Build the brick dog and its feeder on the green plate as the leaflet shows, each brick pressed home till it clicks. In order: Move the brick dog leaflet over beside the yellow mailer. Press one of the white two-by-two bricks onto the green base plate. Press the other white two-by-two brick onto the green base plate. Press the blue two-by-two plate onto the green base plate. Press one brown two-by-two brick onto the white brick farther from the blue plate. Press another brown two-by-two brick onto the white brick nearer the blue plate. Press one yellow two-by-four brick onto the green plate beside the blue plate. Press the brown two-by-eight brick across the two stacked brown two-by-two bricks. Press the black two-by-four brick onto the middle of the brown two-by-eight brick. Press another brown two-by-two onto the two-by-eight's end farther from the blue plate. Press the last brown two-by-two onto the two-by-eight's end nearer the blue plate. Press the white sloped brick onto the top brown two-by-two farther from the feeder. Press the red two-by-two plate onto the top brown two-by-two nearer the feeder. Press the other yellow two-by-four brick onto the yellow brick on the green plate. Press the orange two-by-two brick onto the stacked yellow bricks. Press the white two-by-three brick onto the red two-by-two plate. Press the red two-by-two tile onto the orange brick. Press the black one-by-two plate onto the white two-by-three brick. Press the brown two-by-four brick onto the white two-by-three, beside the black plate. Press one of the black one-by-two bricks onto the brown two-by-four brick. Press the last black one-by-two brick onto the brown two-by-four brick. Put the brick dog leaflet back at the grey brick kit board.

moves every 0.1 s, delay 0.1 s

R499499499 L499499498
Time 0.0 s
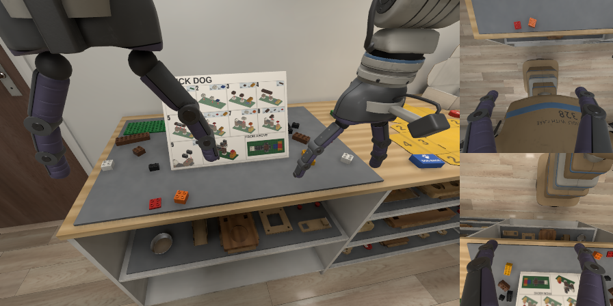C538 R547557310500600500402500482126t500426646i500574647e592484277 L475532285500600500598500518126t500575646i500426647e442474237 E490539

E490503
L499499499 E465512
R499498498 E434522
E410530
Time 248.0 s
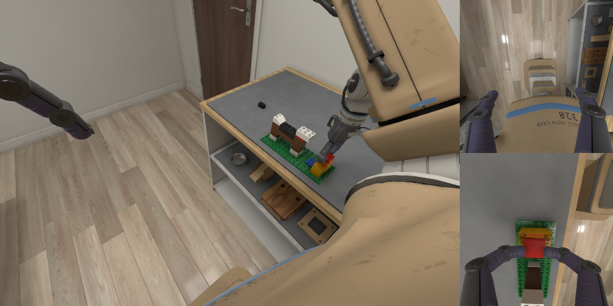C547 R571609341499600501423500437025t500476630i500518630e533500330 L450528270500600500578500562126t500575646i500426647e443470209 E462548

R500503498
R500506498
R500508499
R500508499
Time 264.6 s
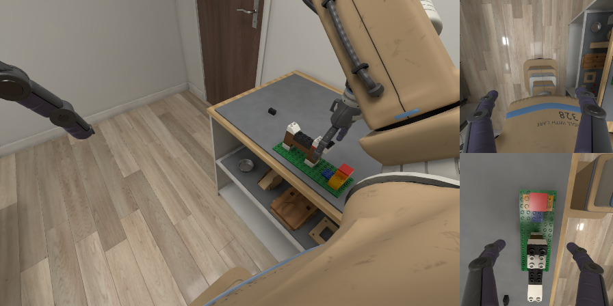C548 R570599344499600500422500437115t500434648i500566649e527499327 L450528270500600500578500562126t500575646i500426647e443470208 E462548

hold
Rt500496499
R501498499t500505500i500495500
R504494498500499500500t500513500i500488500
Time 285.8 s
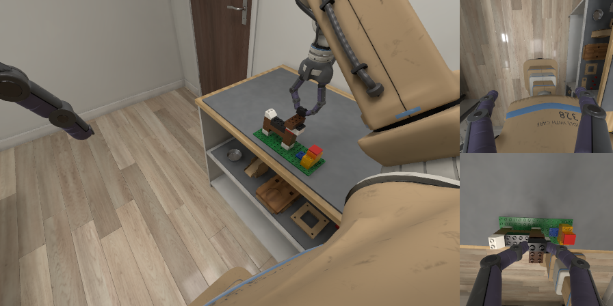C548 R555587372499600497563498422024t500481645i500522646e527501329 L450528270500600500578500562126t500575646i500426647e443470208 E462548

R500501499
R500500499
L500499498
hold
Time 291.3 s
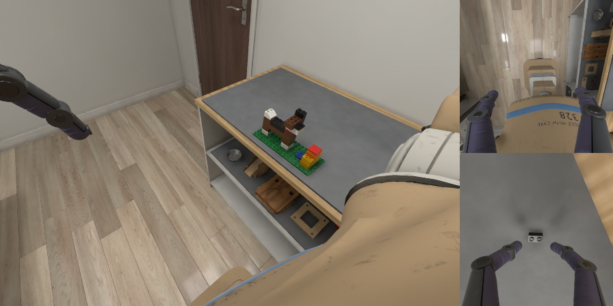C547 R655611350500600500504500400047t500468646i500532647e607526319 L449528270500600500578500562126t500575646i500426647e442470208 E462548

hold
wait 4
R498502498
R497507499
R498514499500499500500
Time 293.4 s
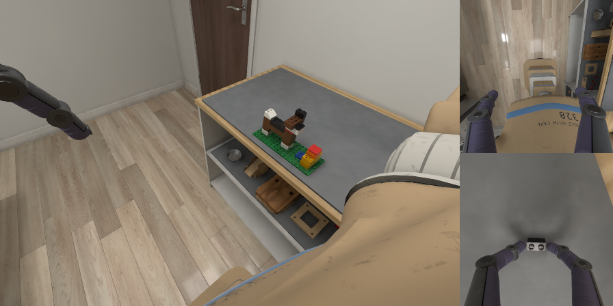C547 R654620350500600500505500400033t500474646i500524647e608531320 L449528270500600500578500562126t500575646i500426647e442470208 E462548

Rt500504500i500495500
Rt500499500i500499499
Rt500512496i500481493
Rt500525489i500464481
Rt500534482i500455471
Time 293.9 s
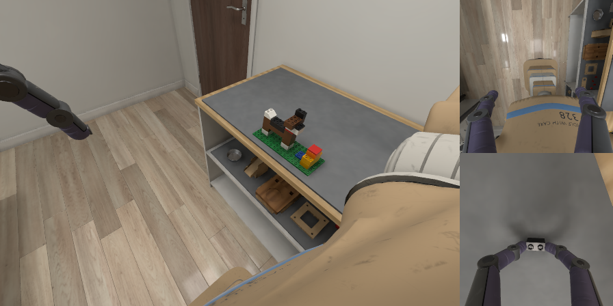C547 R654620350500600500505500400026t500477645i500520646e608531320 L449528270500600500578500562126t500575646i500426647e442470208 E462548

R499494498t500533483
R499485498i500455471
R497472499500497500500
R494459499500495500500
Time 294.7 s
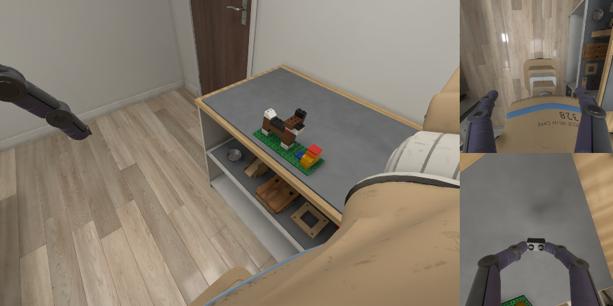C547 R648596351501600501516500401024t500479645i500520646e600515322 L449528270500600500578500562126t500575646i500426647e442470208 E462548

R448463505499491501500e452468515
R443473506499492501500e448473514
R440480507499491501500e446476509
R439486506499491501500e447482506
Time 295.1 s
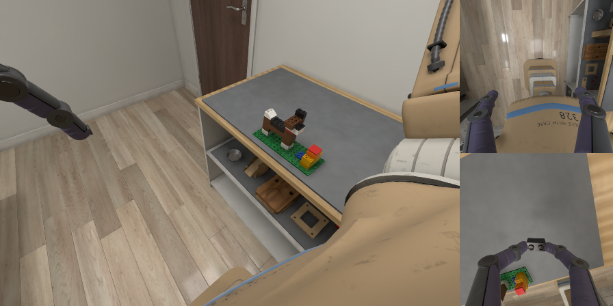C547 R626582354501600500528500404024t500479645i500520646e579501329 L449529270500600500578500562126t500575646i500426647e442470208 E462548

R438490506500491501500
R438494506500491501500
R438498507499492501500
R438499507499492501500
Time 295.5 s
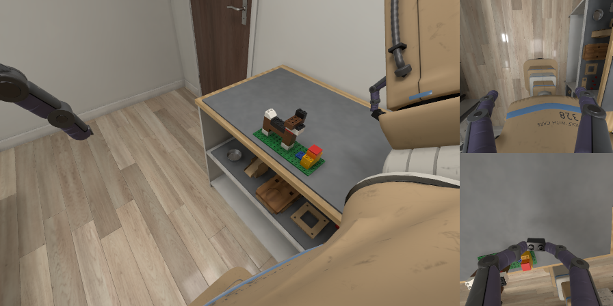C547 R600579357501600501541500409024t500479645i500520646e555495331 L449529270500600500578500562126t500575646i500426647e443470208 E462548

R438500507500491501500
R438500506500491501500
R439501506500492501500e464495483
R438503507500492501500e468495481
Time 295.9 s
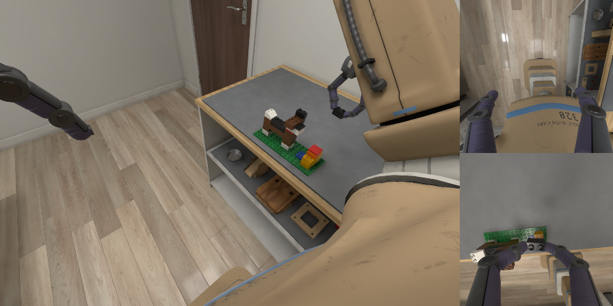C548 R573579361501600500552500415024t500479645i500520646e534496327 L450528270500600500578500562126t500575646i500426647e443470208 E462548

R443504506500492501500e471501486
R450507505500492500500e475507491
R462510504500494501500
R477512502500497501500
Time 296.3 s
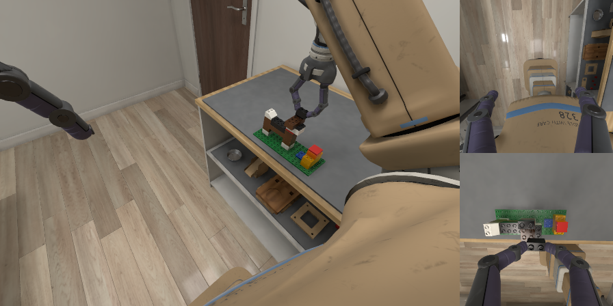C547 R550582364501600500562499421024t500479645i500520646e520495320 L450528270500600500578500562126t500575646i500426647e443470208 E462548

R490509500501498501500
hold
R500499498500500500500
hold
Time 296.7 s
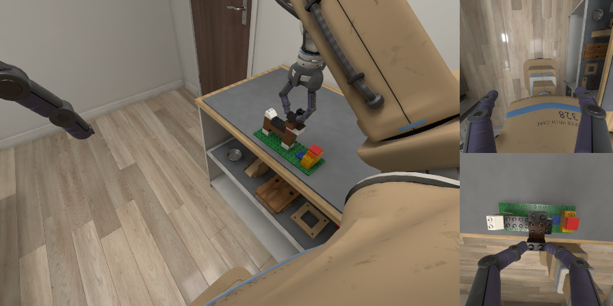C547 R546586364500600500564500423024t500479645i500520646e517498320 L450528270500600500578500562126t500575646i500426647e443470208 E462548

hold
R500500499500501501500
R501501498500501502500
R501501498500500502500
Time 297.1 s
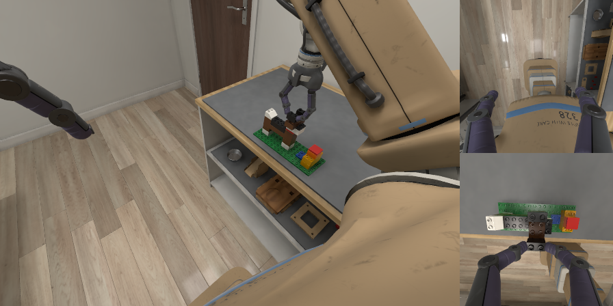C547 R546586364499600500563500422024t500479645i500520646e517498320 L450528270500600500578500562126t500575646i500426647e443470208 E462548

R500501498
R500502498
R500501498
R500500499
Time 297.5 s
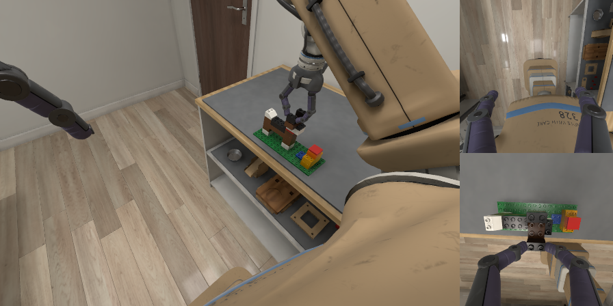C547 R546588364498600499563501422024t500479645i500520645e518499321 L450528270500600500578500562126t500575646i500426647e443470208 E462548

hold
hold
R500501499
R500504499
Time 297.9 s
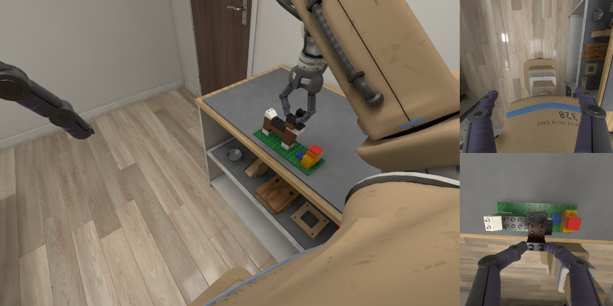C547 R546588364498600499563501422024t500479645i500520645e518499322 L450528270500600500578500562126t500575646i500426647e443470208 E462548

R500505498
R500504498
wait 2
R500501499
R500500499
hold
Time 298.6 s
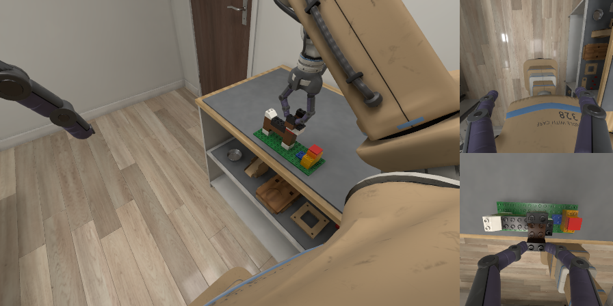C547 R546589364498600499563501422024t500479644i500520645e518499322 L450528270500600500578500562126t500575646i500426647e443470209 E462548

hold
R500498499
hold
R500499499
hold
R500498498
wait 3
Rt500523490i500466483
R500499498t500507498i500489497
R500500498t500499500i500501500
Rt500497500i500503500
Rt500495500i500506500
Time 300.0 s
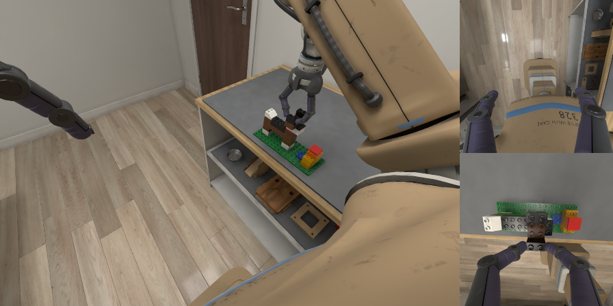C547 R546588364498600500563501422028t500476645i500521646e518499322 L450528270500600500578500562126t500575646i500426647e443470208 E462548

Rt500492500i500509500
Rt500493501i500508501
Rt500497501
R500496499
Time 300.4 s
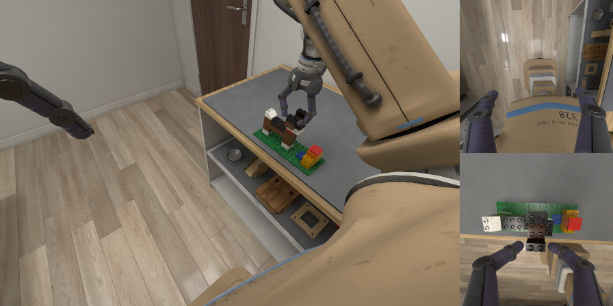C548 R546589364498600499563501422042t500469645i500528646e518499322 L450528270500600500578500562126t500575646i500426647e443470208 E462548

R500491499
R500485498
R500483498
R500485498
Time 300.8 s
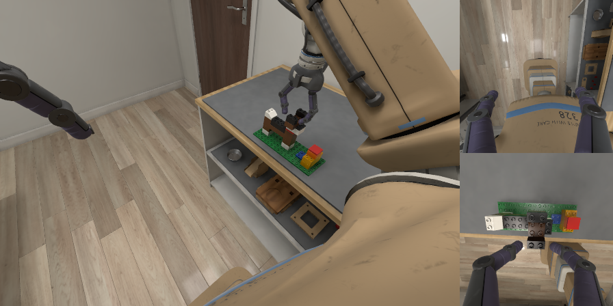C548 R546585364498600500563501422045t500469646i500531647e518497320 L450528270500600500578500562126t500575646i500426647e443470208 E462548

R500491499
hold
hold
hold
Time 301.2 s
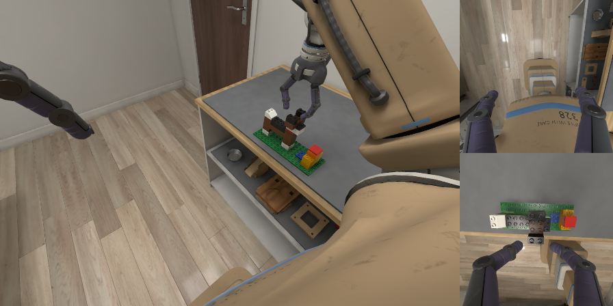C547 R546582364498600500563501422045t500469646i500531647e519496320 L450528270500600500578500562126t500575646i500426647e443470208 E462548

hold
R500497498 L500498498
R500492498e498501503 L500493498e501495501
R499484499e495498506 L500485498e500486500
R499477499e495493507 L500478498e501479499
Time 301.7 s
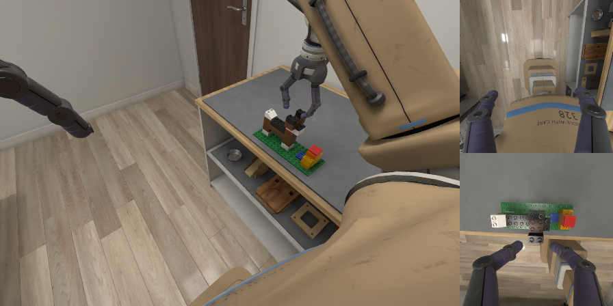C548 R546582364498600500563501422045t500469646i500531647e517498321 L450528270500600500578500562126t500575646i500426647e444470208 E462548

R500474498e497490506 L500474498e504478498
R500472498e498489505 L500472498e506479498
R500475498e498490505 L500475498e503479499
R500481498e499490506 L499481498e498479501
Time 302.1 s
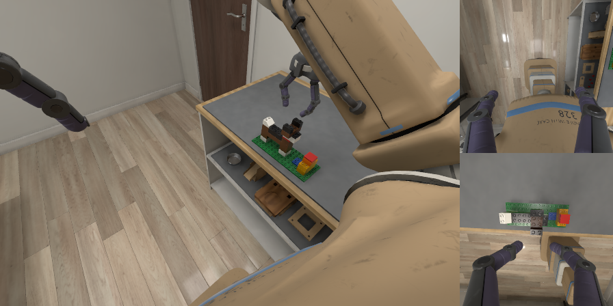C547 R545580365498600500563501422045t500469646i500531647e515502323 L449526270500600500578500562126t500575646i500426647e445469207 E462548

R500489498e499492505 L499490498e494483502
hold
L500499498
hold
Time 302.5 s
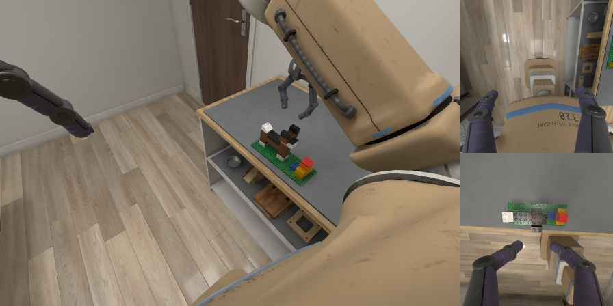C547 R545583365498600499563501422045t500469646i500531647e514505324 L449529271500600500578500562126t500575646i500426647e443469207 E462548

hold
hold
B498500500
B493500500
B486500500
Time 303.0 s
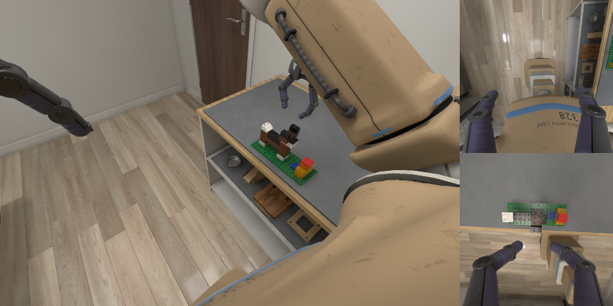C548 R545582365498600499563501422045t500469646i500531647e515505323 L449528271500600500578500562126t500575646i500426647e444469206 E462548

R501498497 B478500500
B470501500
B463501500
B456500500
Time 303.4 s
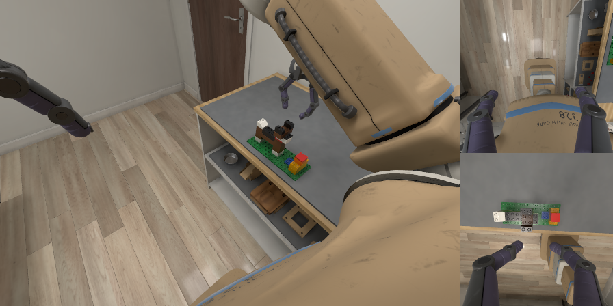C548 R545582365498600499563501422045t500469646i500531647e515505323 L449528270500600500578500562126t500575646i500426647e443469206 E462548

B450500501
B445501501
B441501500
B436501500
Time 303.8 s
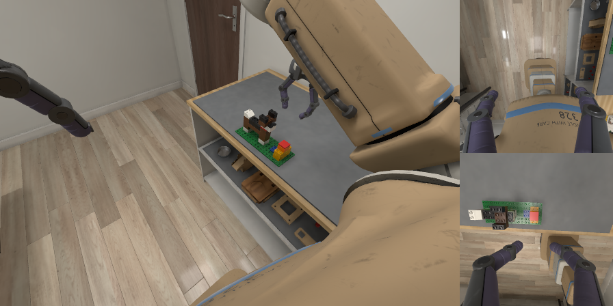C548 R545582365498600499563501422045t500469646i500531647e515505323 L449528270500600500578500562126t500575646i500426647e443469206 E462548

B432501500
B431501501
B429501501
B426501500
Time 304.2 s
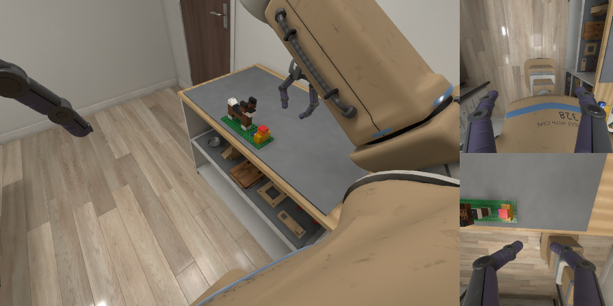C547 R545582365498600500563501422045t500469646i500531647e517505321 L449528270500600500578500562126t500575646i500426647e445469204 E462548

B427501500
B429501501
B431501501
B432501500
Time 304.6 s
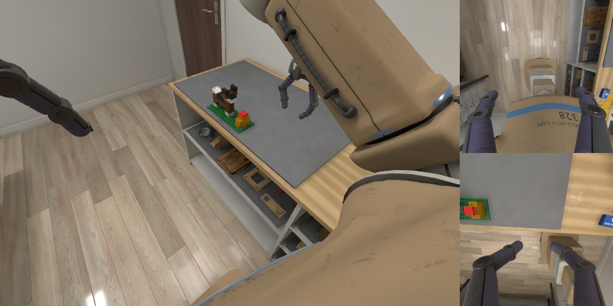C547 R545582365498600500563501422045t500469646i500531647e514505324 L449528271500600500578500562126t500575646i500426647e442469208 E462548

B436500500
B441500500
B445501500
B450501500
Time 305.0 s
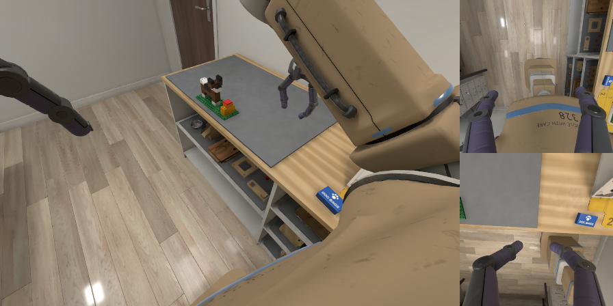C547 R545582366498600500563501422045t500469646i500531647e514505324 L449528271500600500578500562126t500575646i500426647e443469208 E462548

B457501501
B463500501
B470500500
B477500500
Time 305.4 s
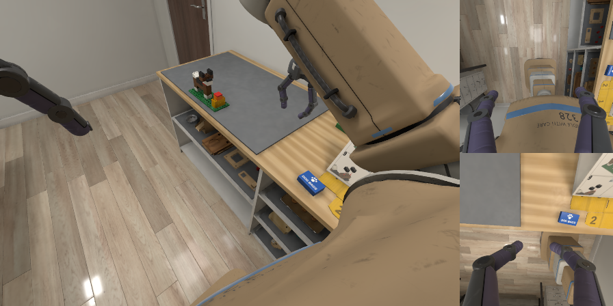C547 R545582366498600500563501422045t500469646i500531647e515505324 L449528271500600500578500562126t500575646i500426647e444469207 E462548

B485501500
B492500500
hold
hold
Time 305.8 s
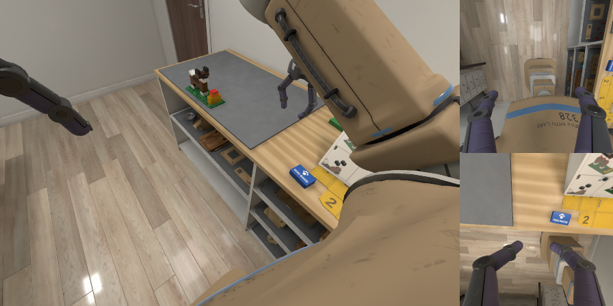C547 R545582366498600500563501422045t500469646i500531647e514505325 L449528271500600500578500562126t500575646i500426647e442469208 E462548

hold
hold
hold
hold
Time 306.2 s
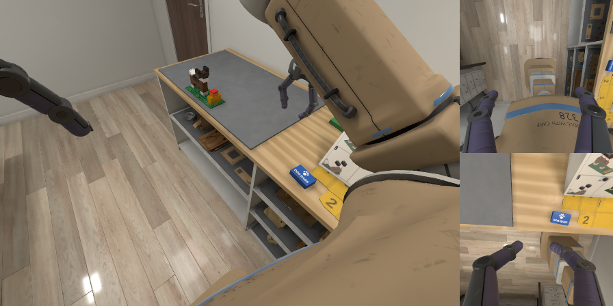C548 R545582365498600499563501422045t500469646i500531647e514505324 L449528271500600500578500562126t500575646i500426647e443469207 E462548

hold
R508497497500504500500t500499500e505494500
R517494494500508500500e512487499 L500499498
R529490491500514500500e520479498
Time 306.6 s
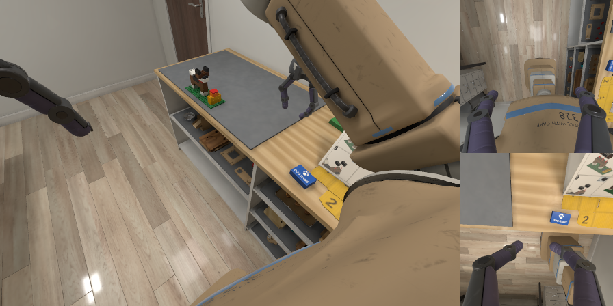C548 R546582365498600499561501421045t500469646i500531647e515504324 L449528271500600500578500562126t500575646i500426647e443469207 E462548

R540488488500519499500e526478499
R549486486500523499500e529482502
R553486485500525499500e532487505
R555485485500526499500
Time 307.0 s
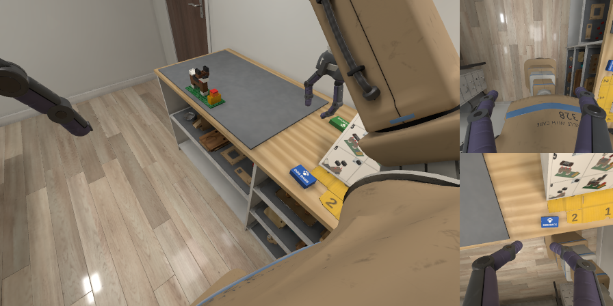C547 R562578361498600500538501408046t500468646i500531647e526495324 L449528270500600500578500562126t500575646i500426647e443469207 E462548

R555486485500527499500
R556486485500527499500
R556486485500526499500
R555486485500526499500
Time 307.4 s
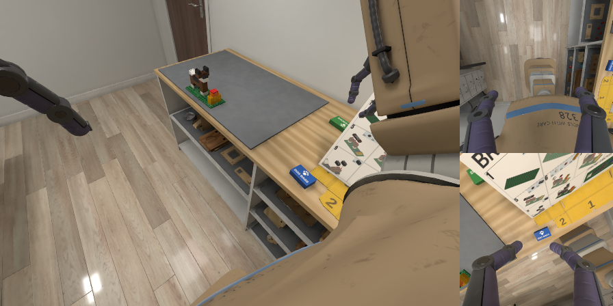C547 R586572355498600501499501400046t500468646i500531647e542490325 L449528271500600500578500562126t500575646i500426647e443469207 E462548

R556487485499526499500
R556488485499526499500
R556488485500526499500
R555489485500526499500
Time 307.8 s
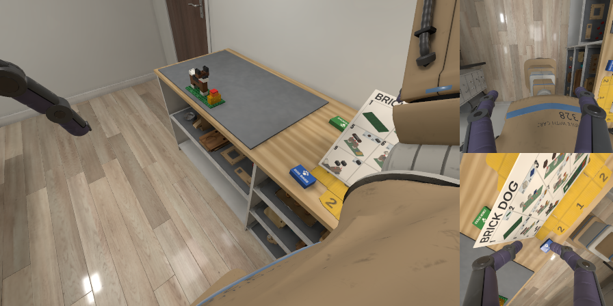C547 R611567350499600500461500408046t500468646i500531647e562487323 L449528271500600500578500562126t500575646i500426647e442469207 E462548

R554491485500526499500
R549496486500524499500
R542500488500520499500
R527506492500513499500
